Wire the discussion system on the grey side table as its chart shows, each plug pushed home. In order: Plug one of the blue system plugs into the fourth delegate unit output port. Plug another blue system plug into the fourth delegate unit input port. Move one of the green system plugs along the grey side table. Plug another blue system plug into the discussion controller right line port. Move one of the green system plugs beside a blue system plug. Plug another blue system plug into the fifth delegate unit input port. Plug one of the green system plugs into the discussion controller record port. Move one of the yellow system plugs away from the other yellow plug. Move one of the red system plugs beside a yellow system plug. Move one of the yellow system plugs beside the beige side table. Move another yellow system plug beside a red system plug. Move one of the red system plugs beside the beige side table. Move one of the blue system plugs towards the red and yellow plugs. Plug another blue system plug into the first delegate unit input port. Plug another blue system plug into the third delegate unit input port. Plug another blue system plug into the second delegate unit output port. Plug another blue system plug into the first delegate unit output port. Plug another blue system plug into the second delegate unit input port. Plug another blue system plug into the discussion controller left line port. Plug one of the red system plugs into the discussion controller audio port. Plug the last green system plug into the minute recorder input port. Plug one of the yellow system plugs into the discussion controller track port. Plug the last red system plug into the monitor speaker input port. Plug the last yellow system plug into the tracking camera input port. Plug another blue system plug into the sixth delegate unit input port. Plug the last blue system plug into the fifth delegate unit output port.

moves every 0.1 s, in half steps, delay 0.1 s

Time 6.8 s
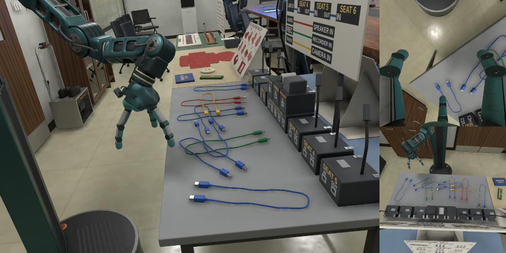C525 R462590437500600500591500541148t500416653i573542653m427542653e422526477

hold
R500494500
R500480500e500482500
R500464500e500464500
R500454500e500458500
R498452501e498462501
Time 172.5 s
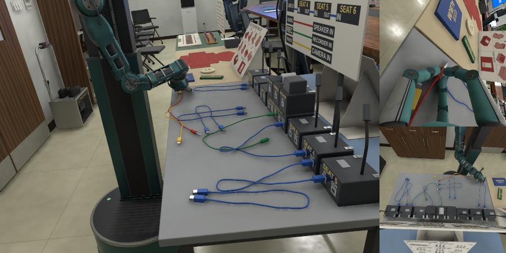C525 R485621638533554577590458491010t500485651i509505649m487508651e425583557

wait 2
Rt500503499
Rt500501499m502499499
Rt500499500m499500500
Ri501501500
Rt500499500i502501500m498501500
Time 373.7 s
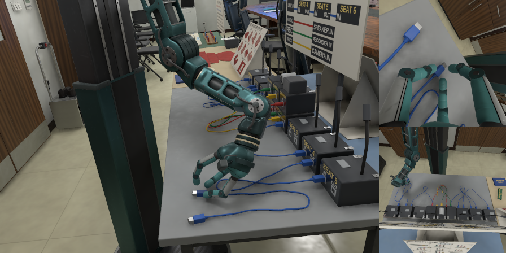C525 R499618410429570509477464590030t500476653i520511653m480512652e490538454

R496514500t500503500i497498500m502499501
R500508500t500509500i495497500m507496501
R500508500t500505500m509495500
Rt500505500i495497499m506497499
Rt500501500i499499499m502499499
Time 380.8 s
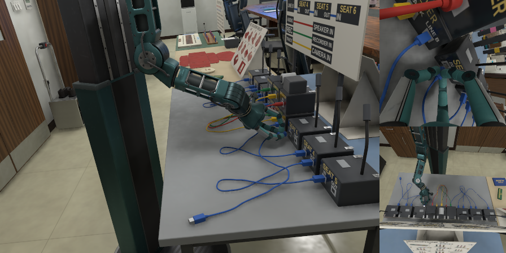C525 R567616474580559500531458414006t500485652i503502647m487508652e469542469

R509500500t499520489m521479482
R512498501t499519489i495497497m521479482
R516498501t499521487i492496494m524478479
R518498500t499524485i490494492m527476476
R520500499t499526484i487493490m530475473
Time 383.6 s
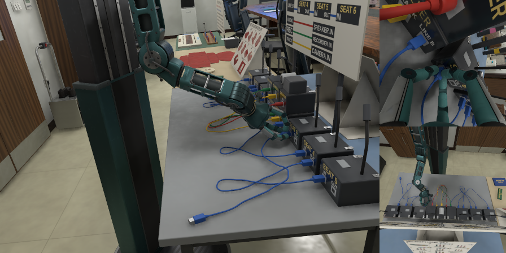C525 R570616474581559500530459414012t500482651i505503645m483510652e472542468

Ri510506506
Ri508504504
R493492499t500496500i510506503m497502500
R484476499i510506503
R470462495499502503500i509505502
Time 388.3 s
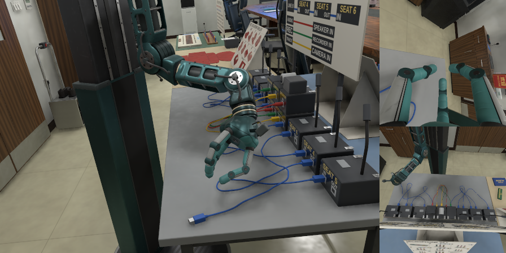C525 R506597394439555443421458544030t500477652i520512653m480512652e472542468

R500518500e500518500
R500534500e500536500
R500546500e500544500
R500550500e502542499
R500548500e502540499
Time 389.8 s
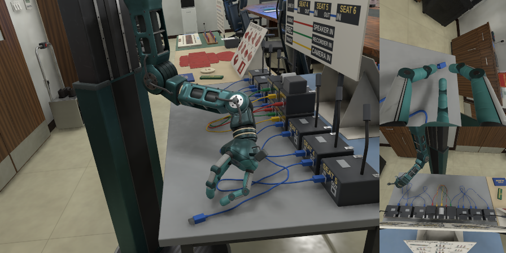C525 R505613393438556445421459546030t500477652i520512653m480512652e472557468

R482502487506518490500
R482502487506520490500
R481504485506522490500
R481506485507522487500
R482506487509524486500
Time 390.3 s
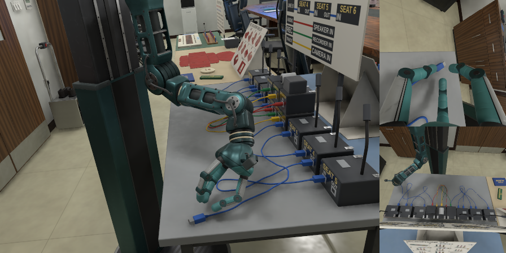C525 R500614390436565460427463558030t500477652i520512653m480512652e475557466

R483506489507522487500
R486508491505520488500
R490508494504518491500
R492508493505514493500
R490516494503510494500
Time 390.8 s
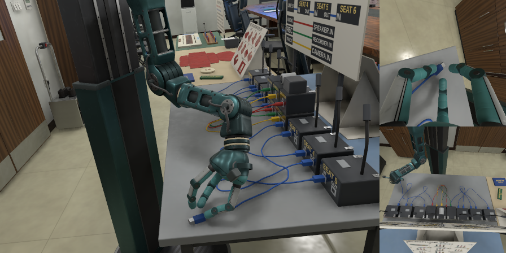C525 R496616388437574476435467569030t500477652i520512653m480512652e477556462

R490520494
R494520497500502500500
R497516499t500501501i497498500m502499500
R500510500t500507501i492496500m507496500
R500506500t500503500i498499499m502499499
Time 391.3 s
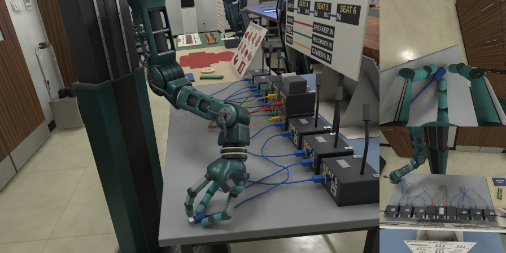C525 R495620387437575479437467571027t500479652i519511653m481511652e478556460

R498506501t500508497i489494495m511494495
R498506501t500517491i477487486m523487486
Rt500526485i468482476m533481476
Rt500526484m532481475
Ri479488483
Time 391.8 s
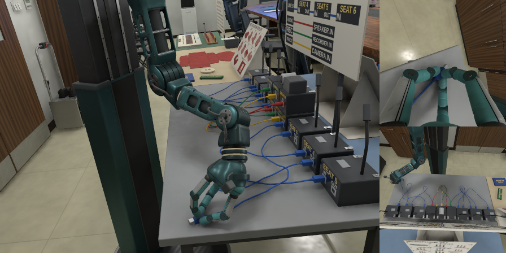C525 R495621387437575479437467571006t500485651i503502645m487508651e478556460

Ri484491489m532481474
Ri487492492m532481474
Ri488493493m532480473
R498504501m532480473
R498498501500494500500i489493494m532479473
R499492503500490500500t500526483m532479472
R501486502500484500500m532479472
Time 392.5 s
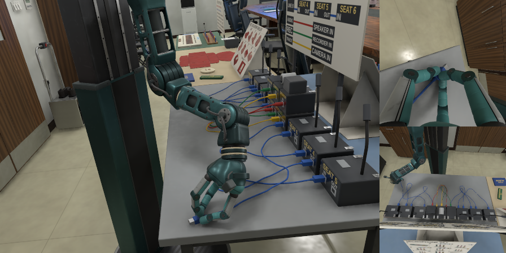C525 R495621387438575478435467569003t500485651i500500643m487508651e478556460

R504484500500480500500t499522487i495497499m526481479
R504482500500476500500t499519489i499499501m523482482
R505480502502472499500t499519489i499499502m523482482
R506482503502468499500t499519489i499499502m523481481
R505484502500466500500t499519489i500499502m523481481
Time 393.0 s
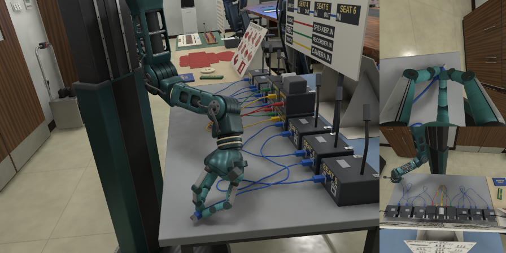C525 R496616387445576465422467553004t500485651i500500643m487508652e473557466

R505484502500464500500t499519489i499499501m523480481
R508486503500464500500t499520489i498498500m523480481
R508488503500464500500t499520489i498498499m523480481
R508490503500464500500t499520489i497498499m523480481
R508490503500464500500t499520488m523480480
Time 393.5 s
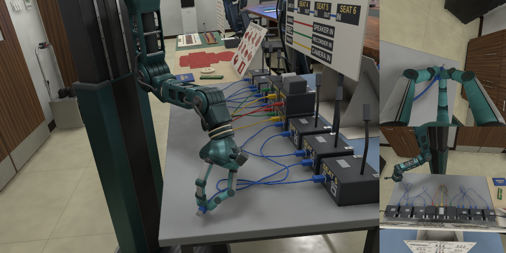C525 R499612387460576448408467523005t500485651i502501646m487508652e467557473

R510490502500464500500t499520488i498498499m523479480
R510492502500464500500t499520488i498498499m523479480
R510492502500462500500t499520488i498498499m523479480
R511492499500462500500t499520488i498498499m523479480
R512494501501464502500t499520488i499498500m523479480
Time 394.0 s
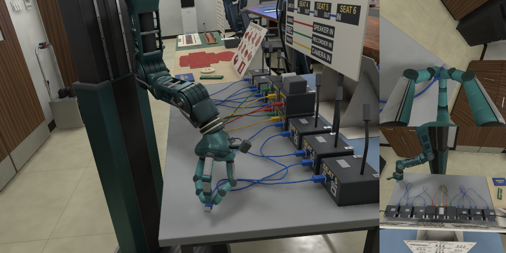C525 R502609387480576438406467490005t500485651i502501646m487508651e465556479

R512496501501464502500t499520488i499498500m523479480
R513496500500464500500t499521488i499498500m523478480
R514496502500464500500t499521488i499498500m523478479
R514498502500464500500t499521487i499498499m523478479
R516498501500464500500t499521487i499498499m523478479
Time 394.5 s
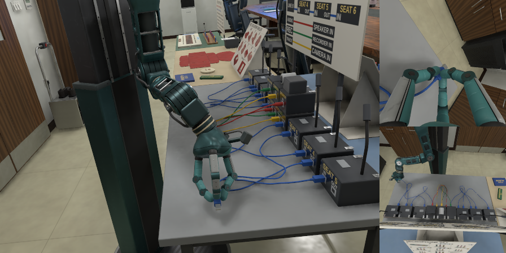C525 R506608388502576435415467459005t500485651i503502647m487508651e466556480

R519498501502464499500t499521487i499498499m523478479
R519496501502462499500t499522486i497497498m525477477
R519498501500462500500t499522486m525477477
R521498501500464500500t498522486i498497499m525477477
R523498501501464502500t498521487i500498500m523477478
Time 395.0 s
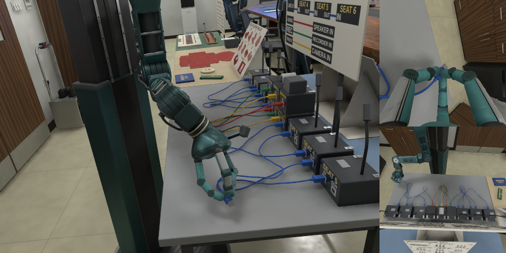C525 R512608388525576440435467432005t500485651i503502646m487508651e469557476

R526498502501464502500t498523485i496496498m526476475
R527502504500464500500t498521487i500498500m523477478
R529500503500464500500t498521487i500499500m523477478
R531500504502464499500t498521487i500499500m523477478
R534500505502464499500t498521487i500499500m523477478
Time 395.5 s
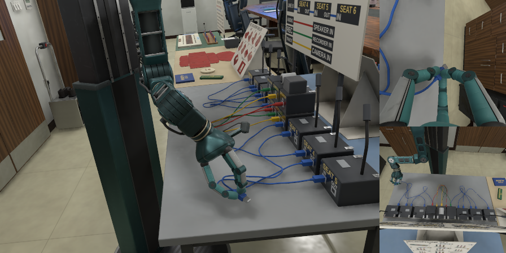C525 R520607390544576452462467414006t500485651i503502647m487508651e471557467

R534500505500464500500t498521487i500498500m523477478
R539500505501464502500t498521487i500498500m523477478
R544500506501464502500t498521487i500498500m523477478
R548500506500464500500t498521487i500498500m523477478
R554500508500462500500t498521487i500498500m523477478
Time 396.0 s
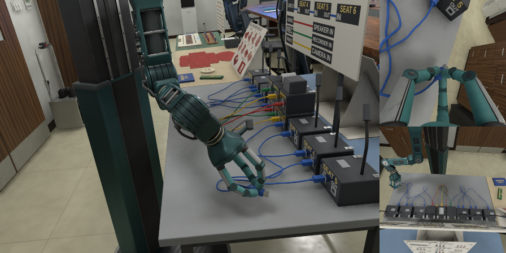C525 R531608392558576470494467406006t500485651i504502647m487508651e475556456

R563502508500462500500t498521487i500498500m523477478
R571506506501464497500t498521487i500498500m523477478
R577516505500466496500t498523486i498497499m525476477
R577524505499468494500t498525484i494495496m528475473
R572526503498474492500t498527482i491493494m530474470
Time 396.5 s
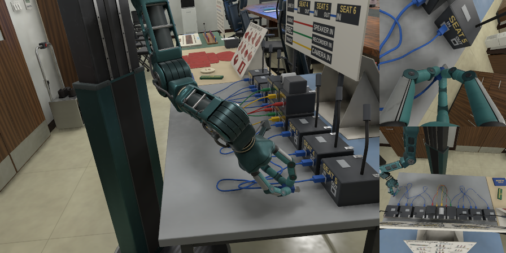C525 R551610394566574491525467409006t500485651i504502647m487508651e484552442

R564526502500480491500t498527482i490492493m531473468
R552522504501484493500t498526483i490492493m530474470
R540518504500490496500t498525483i491493493m529474471
R522510502499496498500t498526483i491493493m529474471
R505502502500498500500t498526483i491493493m530473470
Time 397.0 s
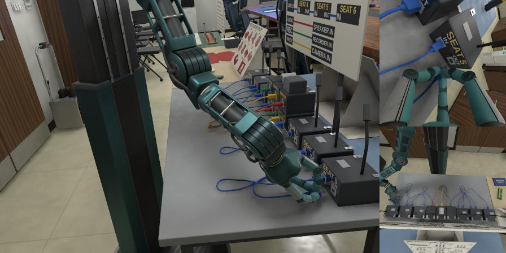C525 R566616395572570502537464414005t500485651i503502647m487508651e496543430

Rt498524485i494495496m527474473
Rt498518490i501498500m521478481
R501500497499502498500t498519489i501498500m522478480
R506498499502504490500t498521487i501498500m523477478
R509496500502508483500t498521487i500498500m523477479
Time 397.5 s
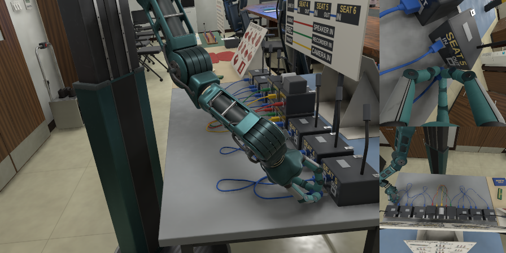C525 R566616395573569501536463414006t500485651i504502647m487508651e497543429

R510498502502506486500t498521487i500497499m523477478
R510500502t498521487i500497499m523477478
R509500500t498521487i500497499m523477478
R509500500t498521487i500497500m523477479
R509500500t498521487i500497500m523477479
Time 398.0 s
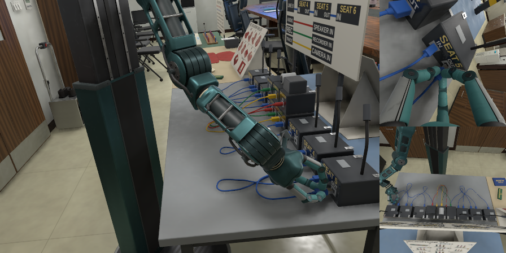C525 R569616395578563500530462413006t500485651i504502647m487508651e497543429

R507500501t498521487i500497500m523477479
R509498500t498521487i500497499m523477479
R512498501t498521487i500497499m523477479
R515498499t498524485i496495497m526476475
R518498500t498526483i493493495m529474472
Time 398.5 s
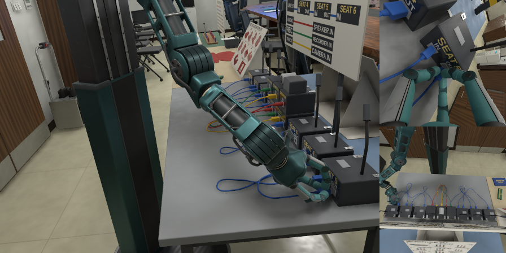C525 R571616396578563500531462413006t500485651i504502647m487508651e498542428

R518500500t498527482i490492493m531473468
R518500500t498526484i491492493m530474470
R521498501499500503500t498525484i491492493m529474471
R525498500499500507500t498525484i491492493m529474472
R522500500498500496500t498525484i492492494m529474472
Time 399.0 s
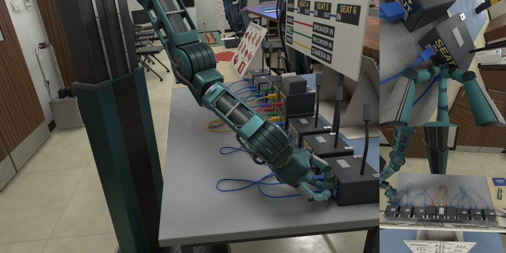C525 R572615396576565500531463413005t500485650i503502647m487507651e500540427

R518504500499500485500t500525485i479488481m532482475
R513502500500500491500
R513498500499500503500
R509500500i481489483m532481473
R500500500
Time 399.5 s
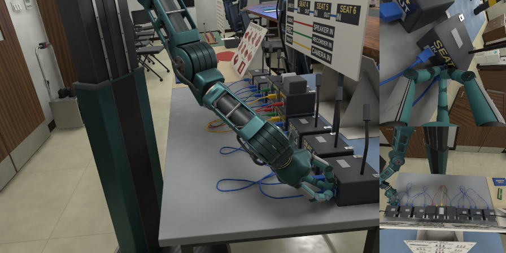C525 R573616396578563500531462413004t500485651i501501645m487508651e501540427

R498500501t500525484i482490484
R500500500
Ri483490486
Rt500523486i486492488m530482476
Rt500516492i491495494m521487486
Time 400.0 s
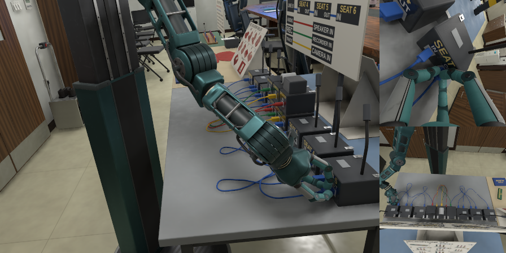C525 R573615396578563500531462413004t500485651i501501645m487508651e500541428

Rt500506497i497498498m508495496
Rt500499500i501500500m500500499
Ri501501500m499500500
Rt500499499i502501500m499501499
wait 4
R488486499t500497500i503502500m498501500
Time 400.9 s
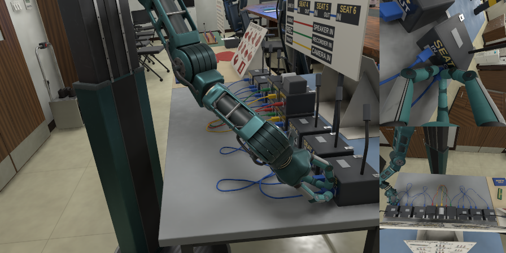C525 R573615396578563500530462413010t500482651i503502645m484509651e500541428

R475468500t500496500m497501500
R464452505501500497500m498501500
R458440515500500496500t500499501i509505504m498501501
R456434537500500491500t500499501i511506506
R454434555502500486500t500499501i511506506m498501501
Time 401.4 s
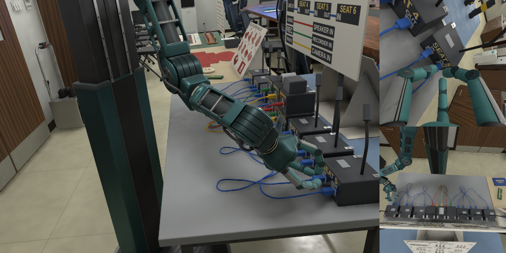C525 R564604398579561499529461413019t500478651i509505647m482511651e491548436

R462440565500500482500t500499501i507504504
R468448564500500482500t500499501i505503502
R475460556501498484500
R483470541501498488500
R491484523
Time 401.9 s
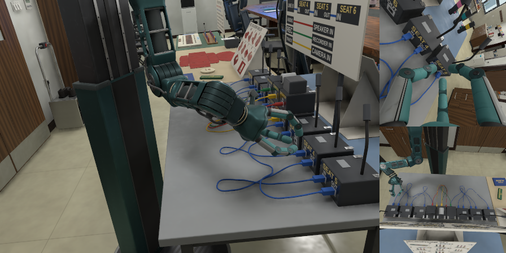C525 R555589414587550499524457413029t500477652i519511652m480511652e478556455

R497496508501500497500
hold
hold
hold
hold
